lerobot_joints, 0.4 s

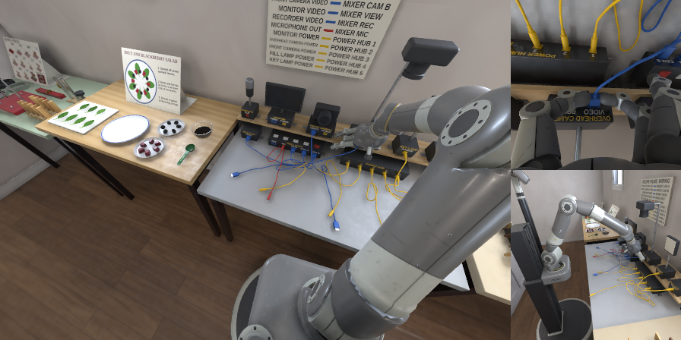R joints 23 25 13 102 -2 31 -112, 716 -105 120, 47 4 -88, 3 100 5, 13, tips 0 -20 157, 30 96 176, 0 16 159, -30 94 176. Torso joints 658. Base. Head 16 52. Camera 12 178 701, 59 17 -79, 28 -96 0
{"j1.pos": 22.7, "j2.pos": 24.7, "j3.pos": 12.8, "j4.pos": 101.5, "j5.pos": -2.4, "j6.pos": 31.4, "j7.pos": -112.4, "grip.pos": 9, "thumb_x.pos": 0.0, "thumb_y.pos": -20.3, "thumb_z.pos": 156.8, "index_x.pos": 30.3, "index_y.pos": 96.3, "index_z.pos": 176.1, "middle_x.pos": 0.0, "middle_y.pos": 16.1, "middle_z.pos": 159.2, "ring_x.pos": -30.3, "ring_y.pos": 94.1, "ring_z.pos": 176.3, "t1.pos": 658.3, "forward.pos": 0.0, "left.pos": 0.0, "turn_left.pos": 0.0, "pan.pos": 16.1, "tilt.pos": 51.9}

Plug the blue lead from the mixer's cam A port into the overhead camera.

{"j1.pos": 21.0, "j2.pos": 25.4, "j3.pos": 10.8, "j4.pos": 100.6, "j5.pos": -0.8, "j6.pos": 31.6, "j7.pos": -113.8, "grip.pos": 0, "thumb_x.pos": 0.0, "thumb_y.pos": -0.5, "thumb_z.pos": 145.4, "index_x.pos": 30.3, "index_y.pos": 96.2, "index_z.pos": 176.1, "middle_x.pos": 0.0, "middle_y.pos": -14.7, "middle_z.pos": 138.5, "ring_x.pos": -30.3, "ring_y.pos": 94.0, "ring_z.pos": 176.4, "t1.pos": 658.6, "forward.pos": 0.0, "left.pos": 0.0, "turn_left.pos": 0.0, "pan.pos": 16.2, "tilt.pos": 51.9}
